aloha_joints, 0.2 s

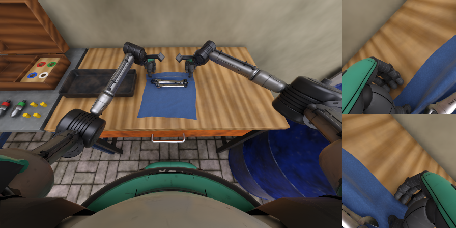R joints 69 28 -74 72 43 -55 40, 648 -105 814, 0 0 -100, 99 17 0, 31, tips 15 26 123, 21 72 125, 4 72 124, -12 69 122, -28 71 109. L joints 46 11 -29 72 18 -68 15, 649 110 815, -1 -1 -100, -99 17 1, 37, tips 15 -20 124, 21 -73 125, 4 -73 125, -13 -73 122, -28 -75 109. Torso joints 250. Base. Head 0 54. Camera 119 0 1284, 48 0 -88, 0 -100 0
[0.810, 0.195, -0.510, 1.254, 0.316, -1.180, 0.267, 0.39, 0.015, -0.020, 0.124, 0.021, -0.073, 0.125, 0.004, -0.073, 0.125, -0.013, -0.073, 0.122, -0.028, -0.075, 0.109, 1.210, 0.490, -1.294, 1.260, 0.755, -0.953, 0.704, 0.32, 0.015, 0.026, 0.123, 0.021, 0.072, 0.125, 0.004, 0.072, 0.124, -0.012, 0.069, 0.122, -0.028, 0.071, 0.109, 0.250, 0.000, 0.000, 0.000, -0.001, 0.951]

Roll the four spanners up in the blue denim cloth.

[0.811, 0.192, -0.512, 1.240, 0.317, -1.177, 0.265, 0.33, 0.015, -0.024, 0.123, 0.021, -0.071, 0.125, 0.004, -0.072, 0.125, -0.013, -0.068, 0.122, -0.028, -0.070, 0.109, 1.206, 0.485, -1.297, 1.250, 0.753, -0.949, 0.703, 0.09, 0.016, 0.043, 0.118, 0.020, 0.062, 0.123, 0.004, 0.066, 0.123, -0.012, 0.067, 0.122, -0.028, 0.069, 0.109, 0.249, 0.000, 0.000, 0.000, -0.001, 0.950]
